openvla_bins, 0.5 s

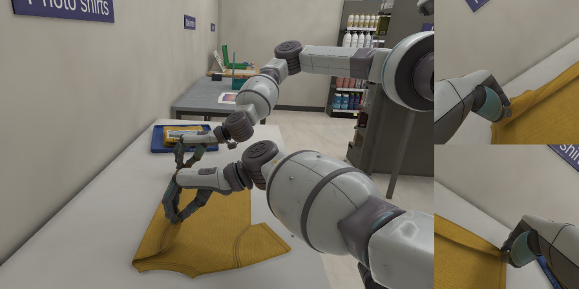R -128 74 1065, -45 81 37, -89 -46 -8, 0, tips 22 46 154, 30 64 155, 6 62 154. L -95 168 717, -44 83 35, 89 45 7, 0, tips 20 -48 154, 25 -67 155, 5 -62 155. Base. Camera 494, 3 -93 -36

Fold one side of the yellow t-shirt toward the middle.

132 131 128 130 123 141 0 128 128 128 128 128 128 128 128 128 139 151 135 131 123 142 0 128 128 128 128 128 128 128 128 128 128 128 128
